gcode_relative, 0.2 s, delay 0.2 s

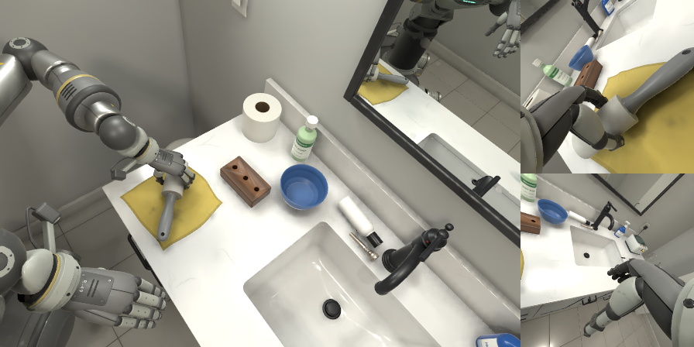R 606 52 233, 0 0 -100, 100 0 0, 81, tips 13 -10 103, 18 89 104, 3 90 105, -11 90 102, -24 88 86. L 572 360 27, 0 0 -100, -100 -7 0, 50, tips 13 -7 104, 20 -70 105, 6 -70 105, -9 -36 47, -18 -35 43. Camera 760 -15 743, 4 52 -85, 99 11 11

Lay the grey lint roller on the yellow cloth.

T2 G91 G1 X-0.1 Y0.0 Z18.1 A0.0 B0.0 C0.0 S67.0
T2 M100 (thumb) 0.0 5.9 0.0
T2 M100 (index) 0.0 -7.2 0.0
T2 M100 (middle) 0.0 -7.1 0.0
T2 M100 (ring) 0.3 0.3 2.4
T2 M100 (little) 0.7 2.0 3.0
